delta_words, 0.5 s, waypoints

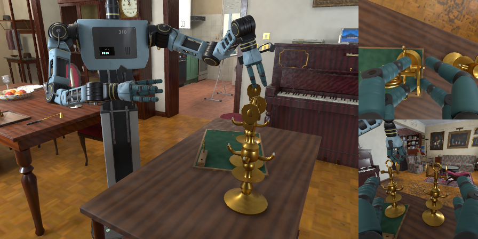R -78 191 885, 100 -6 -5, -5 0 -100, 112, tips 19 -66 131, 19 66 131, -19 66 131, -19 -66 131. L 308 188 984, 34 94 -7, -20 0 -98, 20, tips 19 18 131, 19 -18 131, -19 -7 129, -19 8 129. Base. Camera 570, 0 32 95, 100 0 0

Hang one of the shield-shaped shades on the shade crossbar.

R right 0t500500500i500500500m500500500r500500500 L down 1 away 1 tipaway 0 open 7t500503500i500498500m500497500r500504500 B500500500
